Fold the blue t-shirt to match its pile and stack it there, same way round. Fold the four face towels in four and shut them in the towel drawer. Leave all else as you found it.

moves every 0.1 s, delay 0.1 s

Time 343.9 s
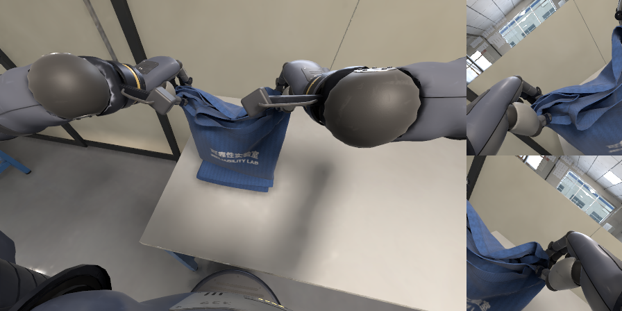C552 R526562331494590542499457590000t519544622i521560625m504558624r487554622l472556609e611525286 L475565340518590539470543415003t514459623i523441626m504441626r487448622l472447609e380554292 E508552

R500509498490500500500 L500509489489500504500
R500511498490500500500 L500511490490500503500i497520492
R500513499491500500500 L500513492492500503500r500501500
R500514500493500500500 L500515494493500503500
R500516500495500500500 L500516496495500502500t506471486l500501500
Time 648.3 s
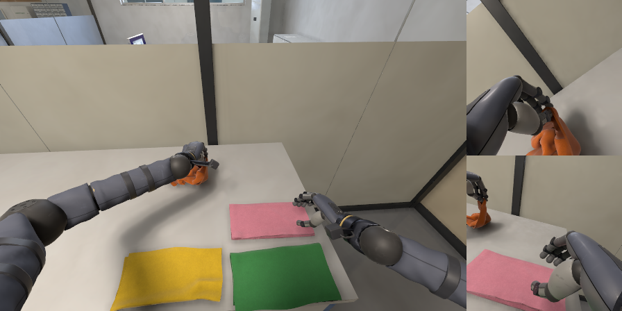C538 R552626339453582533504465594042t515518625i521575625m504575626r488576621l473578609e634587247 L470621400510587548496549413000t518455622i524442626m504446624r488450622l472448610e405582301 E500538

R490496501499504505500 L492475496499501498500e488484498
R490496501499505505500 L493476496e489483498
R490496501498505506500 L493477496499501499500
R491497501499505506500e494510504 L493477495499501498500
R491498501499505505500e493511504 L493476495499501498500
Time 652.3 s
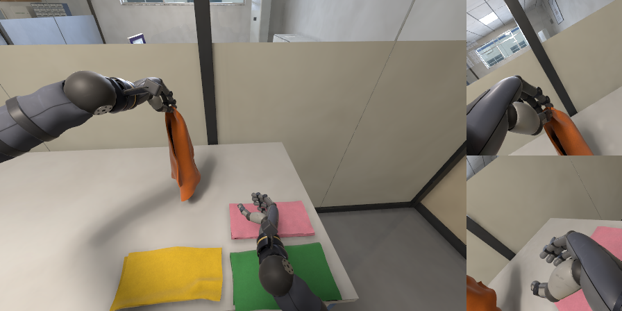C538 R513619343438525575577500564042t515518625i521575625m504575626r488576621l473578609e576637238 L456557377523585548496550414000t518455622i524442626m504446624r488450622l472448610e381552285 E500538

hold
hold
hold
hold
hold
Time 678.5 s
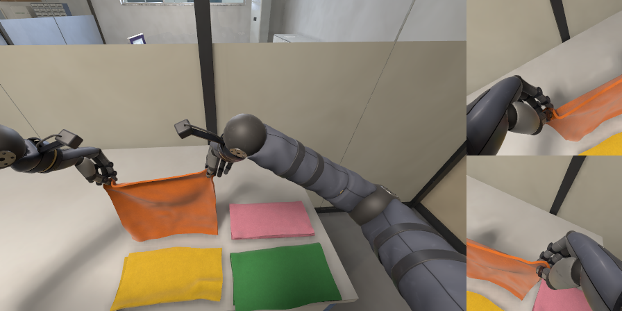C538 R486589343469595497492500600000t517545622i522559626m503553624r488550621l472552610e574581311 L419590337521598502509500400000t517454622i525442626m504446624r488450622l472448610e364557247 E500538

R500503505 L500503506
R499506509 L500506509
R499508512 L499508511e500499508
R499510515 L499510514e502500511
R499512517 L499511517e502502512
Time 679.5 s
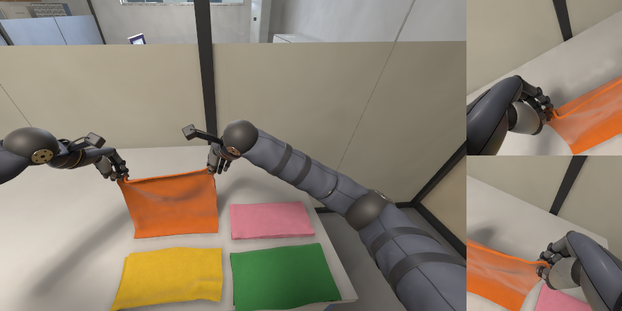C538 R484599357469595497492501600000t517545622i522559626m503553624r488550621l472552610e573585310 L418600351522598501508500400000t517454622i525442626m504446624r488450622l472448610e366559257 E500538

R499514517 L498514516
R499514517 L498515516
R499515516 L499515516
R499515515 L499514516
R500515515 L499514515
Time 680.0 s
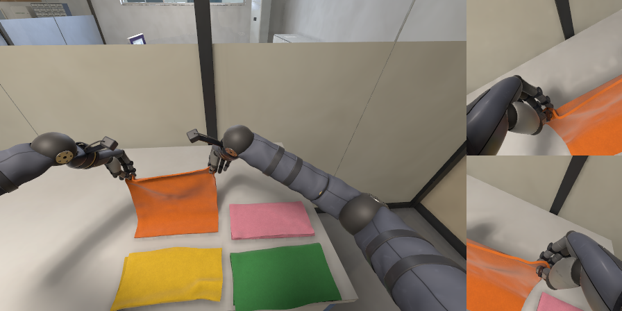C538 R484607366469595497492501600000t517545622i522559626m503553624r488550621l472552610e570587310 L417608360522598501508500400000t517454622i525442626m504446624r488450622l472448610e369561263 E500538

R500515515 L499515515
R499515516e495500501 L499515515
R498515516 L499515515
R499514516 L498515516
R499515515 L498515516
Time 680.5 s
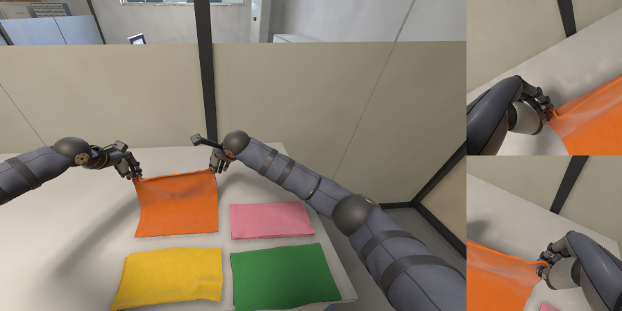C538 R483616375469595497492501600000t517545622i522559626m503553624r488550621l472552610e567588310 L417616369521598501508500400000t517454622i525442626m504446624r488450622l472448610e372565270 E500538

R499515515501500500500 L499514515501499501500
R499515516 L499514515
R500514516501500500500 L499514516501500500500
R499514515 L499515515502500500500e508504512
R499515515502500500500 L499515515
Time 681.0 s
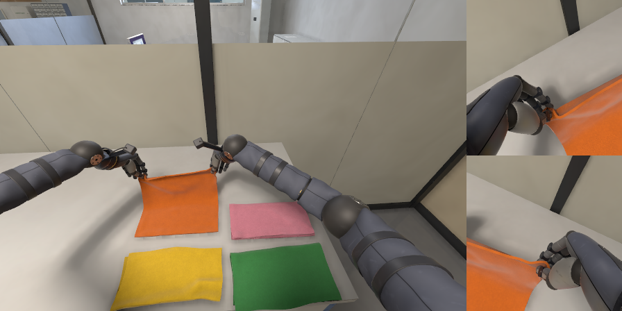C538 R482624384469595498492500600000t517545622i522559626m503553624r488550621l472552610e562589310 L416625377521598503509501400000t517454622i525442626m504446624r488450622l472448610e376569277 E500538

R499515515 L499514515502500500500
R500516515502501500500 L498515514
R499516515502501500500 L498515515502500500500
R499516515502500500500 L499515515
R499515514503500500500 L499516514502499501500
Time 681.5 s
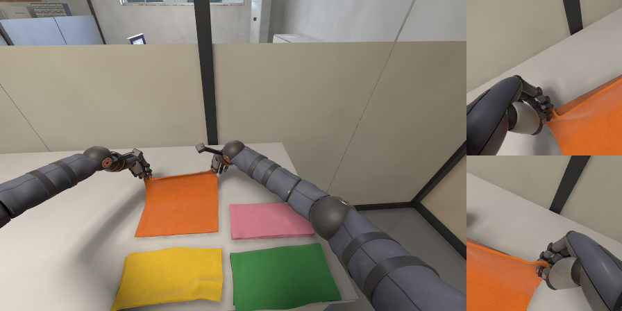C538 R482633393469595500492497600000t517545622i522559626m503553624r488550621l472552610e556590309 L415633386521598506509504400000t517454622i525442626m504446624r488450622l472448610e381572283 E500538

R500515513503500500500e489496501 L499515513503499501500
R500514512502500500500e490492501 L499513511503500500500
R500511510502500501500e491493502 L499511509502500500500
R499508507502500501500e492495501 L500508507502500501500
R500506505502501500500e494496501 L500506505
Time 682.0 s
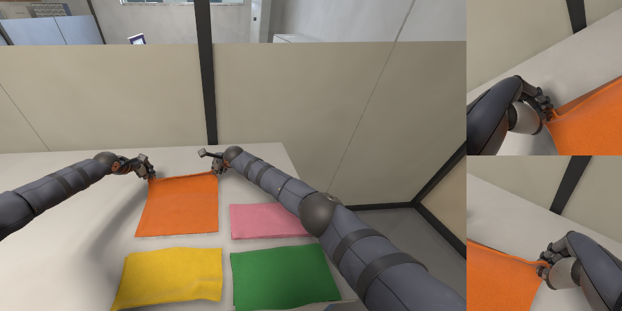C538 R481640399468595504492493599000t517545622i522559626m503553624r488550621l472552610e549587310 L414641392521597509509508401000t517454622i525442626m504446624r488450622l472448610e387577288 E500538

L500503502501500500500
R500500501
hold
hold
R501497499 L500497499
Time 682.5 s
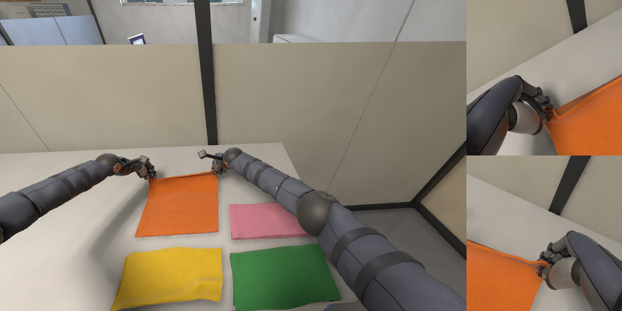C538 R481641400468595506493491599000t517545622i522559626m503553624r488550621l472552610e547586310 L414642393520597511509509401000t517454622i525442626m504446624r488450622l472448610e388578289 E500538

R501494497501500500500 L500494498501500499500
R501491496e512496503 L500491496502500499500
R500489494502500500500 L500490494502500499500
R501486491503500500500 L500487492503500498500
R501486488503499500500 L500485490503500498500
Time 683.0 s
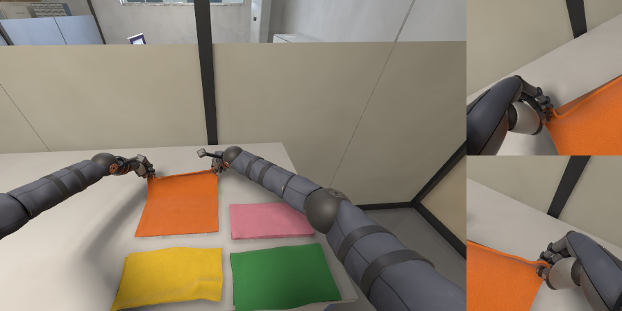C538 R481637398468595509493489599000t517545622i522559626m503553624r488550621l472552610e552585311 L414638391522597513509512401000t517454622i525442626m504446624r488450622l472448610e385577286 E500538

R501485487503499500500 L501485487503500499500
R501485486503500501500 L502486486504500500500
R501487485503500501500 L501487485504500500500
R502488484503500500500 L501488485503500500500
R502490483504500500500 L502490484503500500500
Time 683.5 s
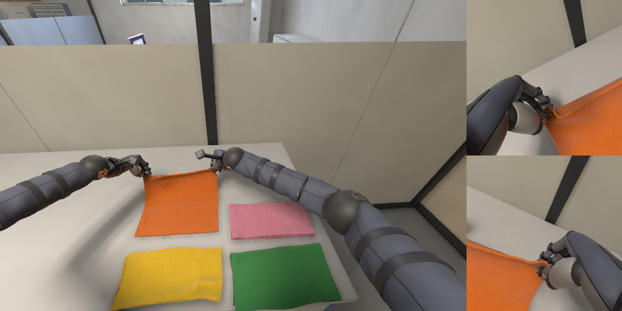C538 R482629391468594514492482598000t517545622i522559626m503553624r488550621l472552610e563586311 L415630385523595520509519402000t517454622i525442626m504446624r488450622l472448610e378574278 E500538

R501492482504500500500 L502492483504500500500
R501494481504500500500 L502495481504501501500
R502496481504500501500 L502497480504501501500
R501498480504499501500e514505495 L502498481504500500500
R501499480504499500500 L502498481504500500500
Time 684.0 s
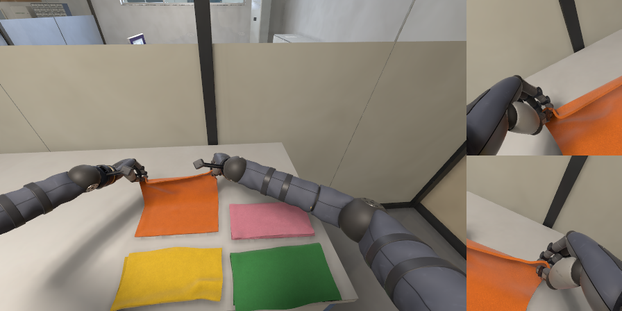C538 R483626381467592522493474596000t517545622i522559626m503553624r488550621l472552610e571590308 L416627375522594527509526404000t517454622i525442626m504446624r488450622l472448610e373573268 E500538

R502500480504500500500l500499500 L502499481505500500500
R502500480504500500500 L501500480505500500500t502477488
R502501480505500500500 L501502480504500500500
R501503480505500500500 L502504481504500500500
R501507481505500500500 L502506482505500500500
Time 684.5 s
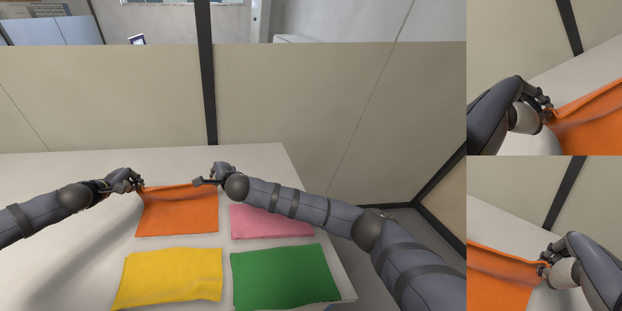C538 R483626370467589530493466594000t518546622i522559626m503553624r488550621l472551610e577594305 L417627365521591535509534407000t517454622i525442626m504446624r488450622l472448610e368573258 E500538

R501508482505500501500i498479491e508510492 L502508482505500501500
R501510482505500501500 L502510483505500501500
R501511483505500500500 L501511484505500500500
R502513483504500500500 L501511484505500500500e498500490
R502513484505500500500 L501512485505500501500
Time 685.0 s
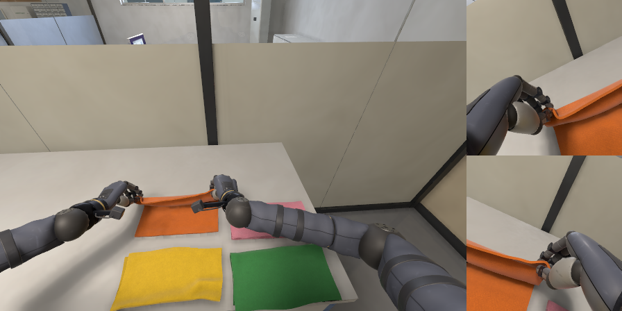C538 R484631361466586539493457590000t517546622i521559626m503553624r488550621l472551610e580601300 L417632355521587544509543410000t517454622i525442626m504446624r488450622l472448610e367574250 E500538

R501514485505500500500 L502514486505500501500
R501515487505500501500 L502515487505500500500
R501515488505500501500 L501515488505500500500
R501516488504499500500 L501516489505500500500
R501517489504500500500e501510491 L501516490505500500500
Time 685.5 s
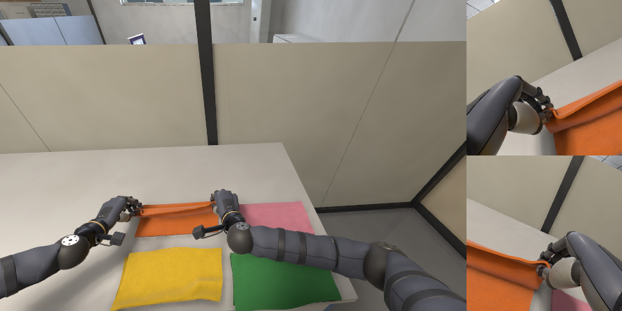C538 R485638354465582546494449586000t517546622i521559626m503553624r488550621l472551610e582609293 L418639348520583552508552415000t517454622i525442626m504446624r488450622l472448610e366577246 E500538

R501518490505500500500e500510491 L501516491504500501500
R500516492504500500500e500509491 L501515493504500501500
R501513495503500500500e499508492 L501513494504500500500
R500509496503500501500e499506494 L500509496
R500507497 L500506498501500500500
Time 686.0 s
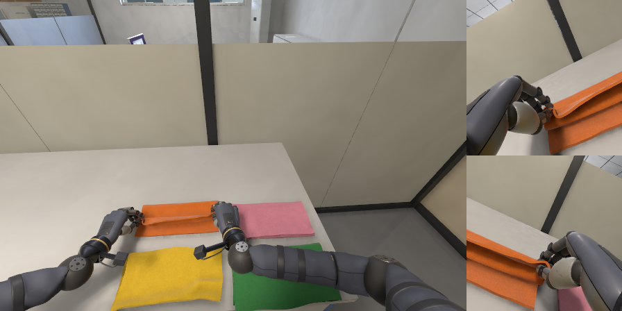C538 R485646350465578552493443582000t517546622i521559626m503553624r488550621l472551610e583614288 L419647344520579558508558419000t517454622i525442626m504446624r488450622l472448610e368582244 E500538

R500504499 L501503499
hold
L500500499
hold
L500500500
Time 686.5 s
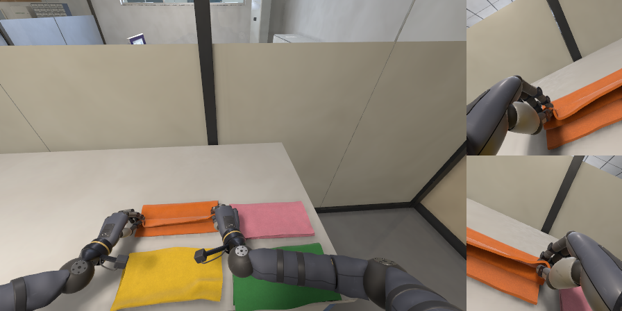C538 R485648349465577553494442581000t517546622i521559626m503553624r488550621l472551610e582615287 L419648344519579559508558419000t517454622i525442626m504446624r488450622l472448610e368583243 E500538

hold
R500499500 L500499501
R500496501 L500496502
R500493503 L499493503
R500490506499500500500 L499490505499500500500
R500487508497500499500 L500488507497500500500
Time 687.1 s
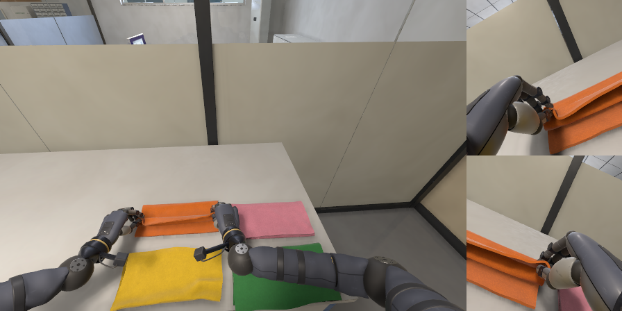C538 R485646350465577553494442581000t517546622i521559626m503553624r488550621l472551610e582614288 L418646345519579559508558419000t517454622i525442626m504446624r488450622l472448610e368582244 E500538

R500484511496500499500 L499485510496500500500
R499482513496500500500 L498483513496500500500
R499483514496500500500e499485514 L499483515496500500500
R499483516495500500500 L499484515495500500500
R499484518494500500500 L498485516495500499500
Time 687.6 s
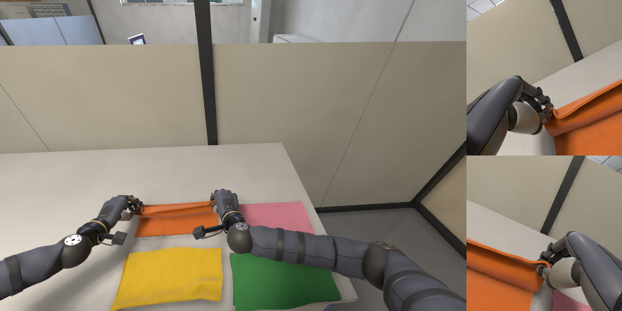C538 R484637357465581547493448585000t517546622i521559626m503553624r488550621l472551610e582609293 L418638352520583552508552415000t517454622i525442626m504446624r488450622l472448610e367578246 E500538

R499485518494500499500 L498486517495500499500
R499487519494500499500 L499488519494500500500
R498490521494500500500 L498490520494500500500
R499494522494500500500 L498494521494500499500
R499497522495500499500e493485512 L498497521494500499500
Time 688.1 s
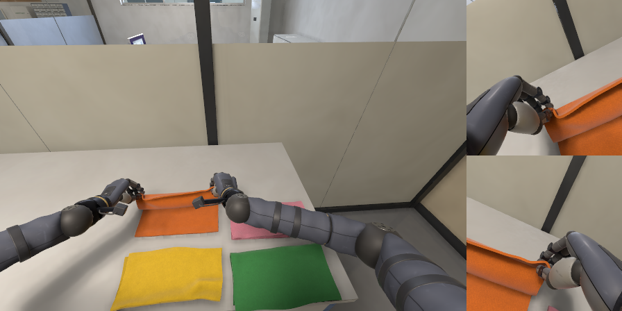C538 R483631367466586537493458591000t517546622i521559626m503553624r488550621l472551610e579601300 L417632361521588543508543410000t517454622i525442626m504446624r488450622l472448610e368576253 E500538

R498499523495500499500 L498499522494500500500
R499500523494500500500 L498500522494500500500
R499501522494500500500 L498501521495500500500e507495521
R499502521495500500500 L499502520495500500500
R499503518496500500500 L499502518496500499500
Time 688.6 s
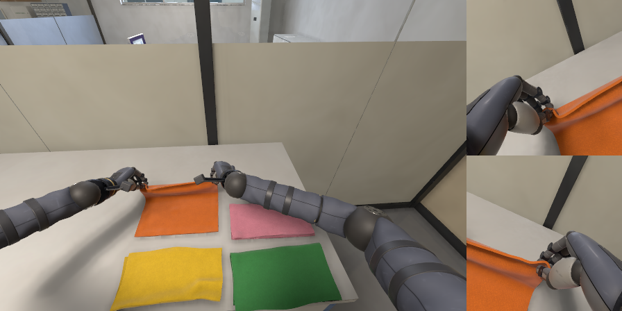C538 R483631379467590527493469595000t517546622i521559626m503553624r488550621l472551610e574594306 L416632373522592533508532406000t517454622i525442626m504446624r488450622l472448610e371574264 E500538

R499503515 L499503514497500499500
R500502511498500499500 L499502510498499500500
R500501507 L499501507
hold
hold
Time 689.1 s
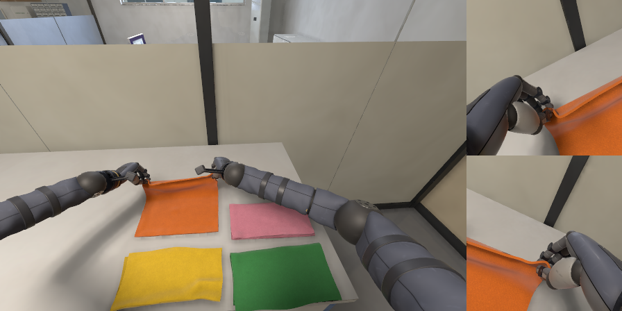C538 R482632385467592523492473596000t517546622i521559626m503553624r488550621l472551610e569591308 L415633379522593529509528404000t517454622i525442626m504446624r488450622l472448610e374574271 E500538

hold
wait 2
R500499498 L501499497
R501498494501500500500 L501498494501500500500
R501496490503500501500 L500496491502500500500
R502495488503500501500 L501495488503500500500
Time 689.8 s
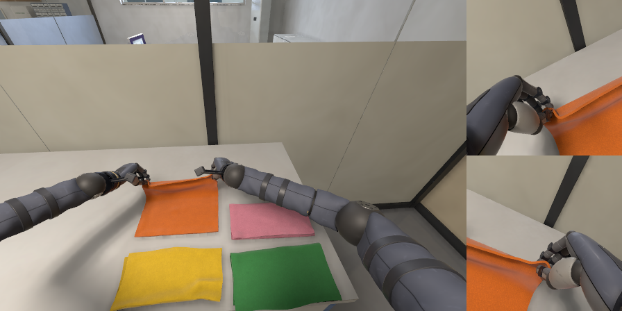C538 R482632384467591525492471596000t517546622i521559626m503553624r488550621l472551610e570592308 L416633377522593530509529405000t517454622i525442626m504446624r488450622l472448610e374574270 E500538

R502495484504500500500e510504496 L501495484504500501500
R501496481505500500500e511505495 L502496482505500501500
R501498480505500500500e511508493 L502499481505500500500
R501501479504500501500e509510492 L502501480505500500500
R502504480504500501500e509511492 L502503481505500500500
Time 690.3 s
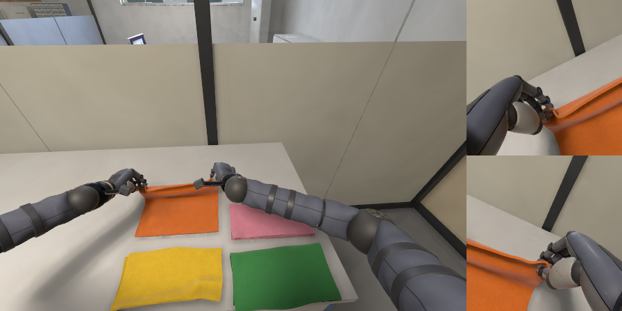C538 R483630375466588532493463593000t517546622i521559626m503553624r488550621l472551610e575595305 L416631369521590538509537408000t517454622i525442626m504446624r488450622l472448610e370575262 E500538

R502506480505500500500e508511491 L502505481504500500500
R502508481505500500500 L501508482504500501500
R501508482504500500500 L501508482505500501500
R501510482504500500500 L502510482505500500500
R501511482505500501500 L502510483505500500500
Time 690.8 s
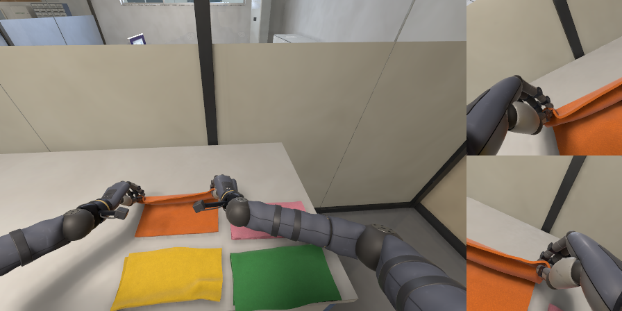C538 R484634364466585540493455589000t517546622i521559626m503553624r488550621l472551610e580602300 L417635359520586546509545411000t517454622i525442626m504446624r488450622l472448610e368577252 E500538

R501513483505500501500 L502512485505501500500
R501514484505500500500e503512490 L501513486505501501500
R501514485505500500500e503511490 L502514486505500501500
R501515487505500500500e502512489 L502515487505500500500
R501517488505500500500e501513488 L501516488505500500500
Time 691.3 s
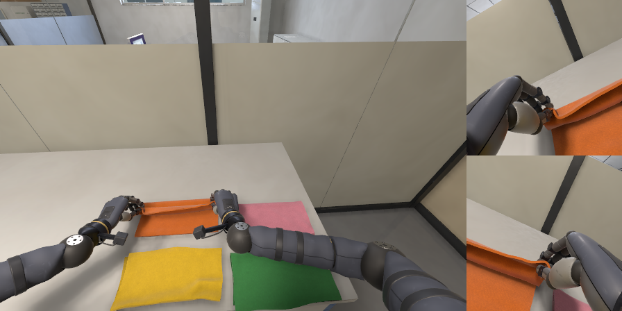C538 R484640356465581548493447584000t517546622i521559626m503553624r488550621l472551610e582609293 L418641351520582554508554416000t517454622i525442626m504446624r488450622l472448610e367580246 E500538

R501517488505500501500e501512488 L501516489505500501500
R501515490505500501500 L501514491505500501500
R501513493504500500500 L501512493504500500500
R500510495503500500500 L501509494503500500500
R500507496 L500506496
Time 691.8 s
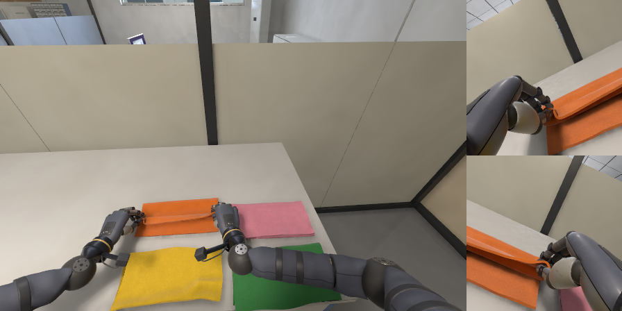C538 R485648351465576555494440580000t517546622i521559626m503553624r488550621l472551610e582615287 L419649346519577561507561421000t517454622i525442626m504446624r488450622l472448610e369586243 E500538

R500503498501500500500 L500504498501500500500
hold
R500500500
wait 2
R500500499
R501501498501500500500 L500501499501500500500e500499502
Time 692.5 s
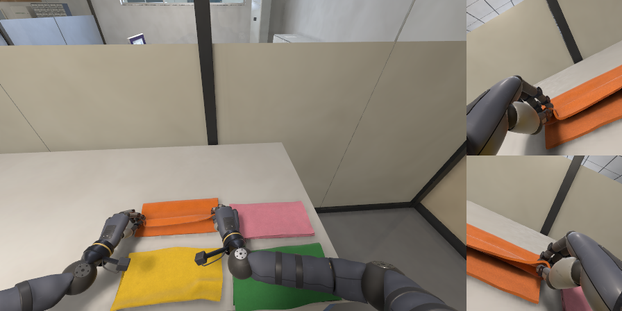C538 R485650350465575556494439579000t517546622i521559626m503553624r488550621l472551610e582616286 L419650345519576562507562422000t517454622i525442626m504446624r488450622l472448610e369588242 E500538

R501502496502500500500 L500502498502500500500
R501502495502500500500 L500502497502500500500
R500503494 L501504496502500500500
R500505494501500500500 L501504496
R500505495 L501504496
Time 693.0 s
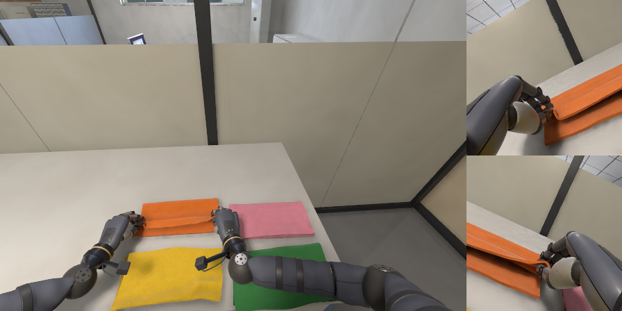C538 R485651348465574558494437577000t517546622i521559626m503553624r488550621l472551610e582618284 L419651344519574564507564424000t517454622i525442626m504446624r488450622l472448610e370588242 E500538

R501504497 L500504497
R501503498 L500504498
R501503499 L500502498
L500501499
hold
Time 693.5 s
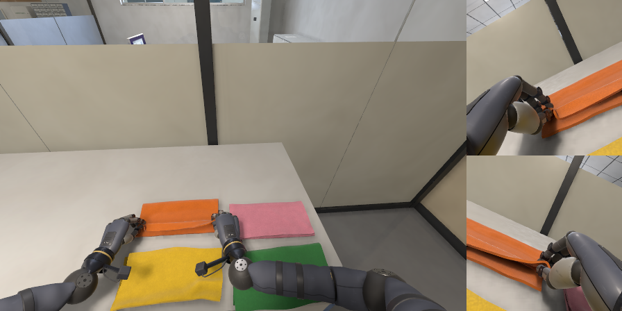C538 R485653346465573558494436577000t517546622i521559626m503553624r488550621l472551610e582619283 L419653343519574564507564424000t517454622i525442626m504446624r488450622l472448610e370589241 E500538

R500500500
hold
Li495520492
R500499500499500500500t500516492i499483494m501496498r500502500l500502500 L500499500499500500500t500484493i496516494m501505498r500498500l500499500
R500499501498500500500t499501499i499493497m501502500r500506500l498507500 L500499501498500500500t499500499i497506497m501499499r500494500l500495500
R500498501498500500500t498488502i499501499m501508501r500507500l500511500 L500498501497500500500t499512503i499498499m500494501r500493500l500492500
R500498501498500500500t497489502i499499499m501506501r500507500l500507500 L500498501497500500500t498512503i498500499m500495501r500493500l499492500
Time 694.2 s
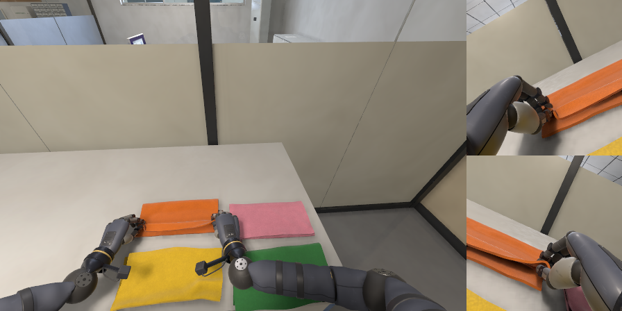C538 R485653347465574557494437578000t518545622i522559626m504553624r488552621l472553609e582619283 L419653343519575563507563423000t517454622i523441626m504445625r488448621l472446610e370589242 E500538

R500498501497500500500t497483502i500505499m500511501r500509500l500507500 L500498501498500500500t498517502i499494499m500490501r500492500l500494499
R500498501497500500500t499492501i500503500m500504500r500506500l501505500 L501499501498500500500t499508501i500497500m500496500l500495500
R500499501497500500500t500492500i500508500m500507500r500509500l501508500 L500499501497500500500t500508500i500492500m500493500r500491500l500492500
R500499501497500500500t501498500i500504500m500503500r500505500l501505500 L500498501497500499500t501502500i500497500m500498500r500495500l500494500
R500498501497500499500t500494500i500508500m500507500r500508500l500508500 L500498501497500499500t501506500i500493500m500493500r500492500l500491500
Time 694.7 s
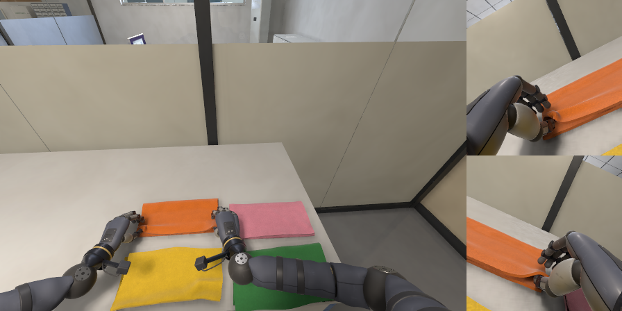C538 R485652347465577553494441581020t515529624i521564625m504564625r488564621l472566610e582618284 L419653343519578559507559420021t514472625i521436625m504436625r488436621l472435609e369587242 E500538

R500498500498500499500t500495500i500505500 L500498500497500500500i500495500
R501499496498500500500e502497503 L500499496t500504500
R501500491498500500500 L501500491498500500500
R501500488 L501500488
R501500488498500500500 L501500488499500500500
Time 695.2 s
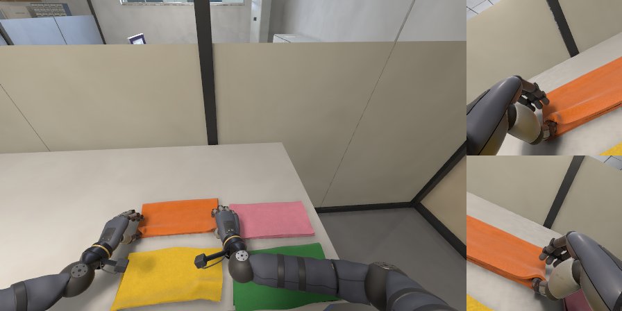C538 R485652345465580550494445583033t515523624i521571625m504571625r488572621l472574610e583616285 L419652341520581555508555417033t515477625i521429625m504429625r487428621l472426609e368584242 E500538

R501500488 L501500488499500500500
R501499489498500500500t500498500i500502500m500502500r500502500l500502500 L501499489498500500500t500502500i500498500m500498500r500498500l500498500
R500490491498500500500 L501490492497500500500
R500480495497500500500t500497500i500503500m500503500r500503500l500503500e503492507 L501480495497500500500t500503500i500497500m500497500r500497500l500497500
R501476497497500500500e503490510 L501475497497500500500
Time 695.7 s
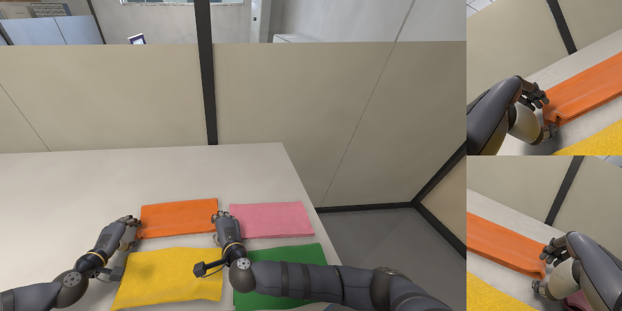C538 R486650339465581547494448585036t515521624i521572625m504573625r488573621l472575610e584617283 L419650335520583553508552415036t515479625i521427625m504427625r487427621l472425609e366580240 E500538

R501476497497500499500t500497500i500503500m500503500r500503500l500503500 L500475497497500499500t500504500i500497500m500497500r500497500l500497500
R500475497497500499500 L500476497497500499500t500503500
R500477498497500500500 L500477497497500500500
R500486499 L501486498
hold
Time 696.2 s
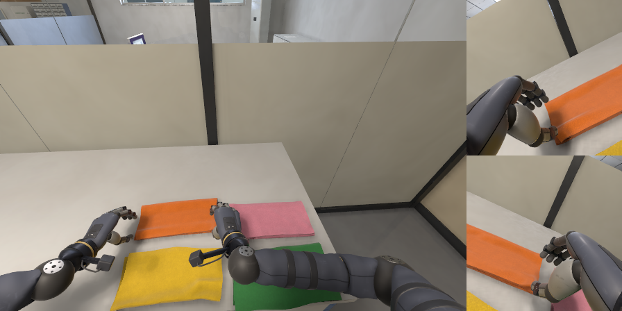C538 R486637337466584542493453588043t515518624i521576625m504576625r488577621l472579610e585613288 L420637333520585548508547412044t515483624i521424625m504424625r487423621l472421609e364568239 E500538

R500499500 L500500500
hold
E500502
E500519
E500547
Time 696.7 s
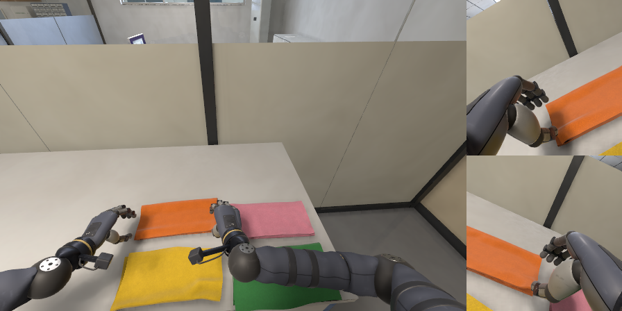C538 R486636337466584542493453588043t515518624i521576625m504576625r488577621l472579610e585613288 L420636333520586548508547412044t515483624i521424625m504424625r487423621l472421609e364567238 E500538

E500574
E500585
E500574
hold
hold
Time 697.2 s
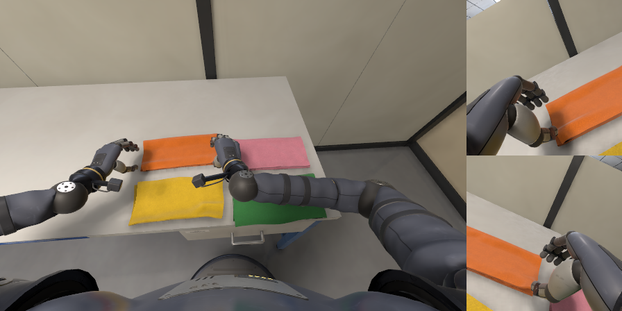C558 R486629341466584542494453588043t515518624i521576625m504576625r488577621l472579610e585606292 L420629337520586548508547412044t515483624i521424625m504424625r487423621l472421609e364560243 E500558

hold
hold
hold
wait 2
B500500499
B500500496
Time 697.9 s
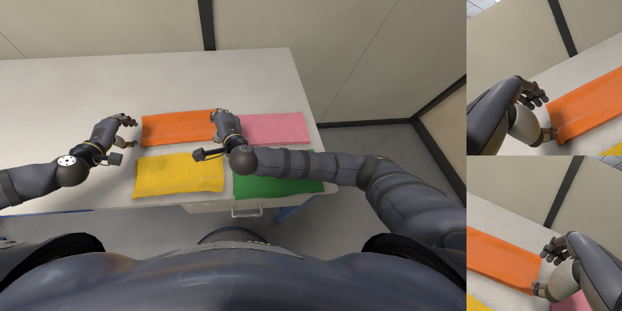C562 R486628342466584542494453588043t515518624i521576625m504576625r488577621l472579610e585605293 L420628339520586548508547412044t515483624i521424625m504424625r487423621l472421609e364559244 E500562

B500500489
B500500482
B500500476
R501500500 L501499501 B500500470
B500500463
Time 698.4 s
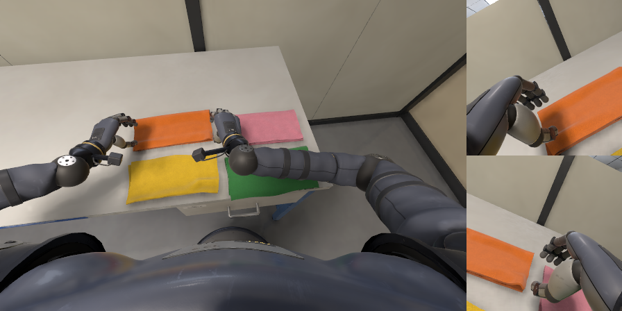C562 R486628342466584542494453588043t515518624i521576625m504576625r488577621l472579610e584605294 L420628339520586548508547412044t515483624i521424625m504424625r487423621l472421609e363559243 E500562

R501500500 L501500500 B500500457
L501500500 B500500452
L501500500 B500500447
B500500442
R501500500 B500500437
